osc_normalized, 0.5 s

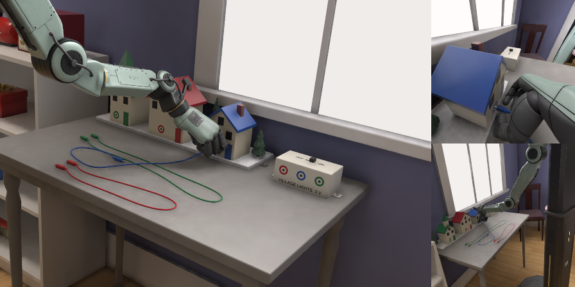R 760 57 816, 43 23 -87, 32 -94 -9, 10, tips 22 35 129, 23 77 131, 8 52 89, -13 48 80. Base. Camera -141 -1081 1347, 59 73 -33, 79 -60 9

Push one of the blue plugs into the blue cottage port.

[0.000, -0.007, -0.015, 0.069, -0.176, 0.108, 0.81, 0.000, 0.000, 0.000, 0.000, 0.000, 0.000, 0.000, 0.000, 0.000, 0.000, 0.000, 0.000, 0.000, 0.000, 0.000]
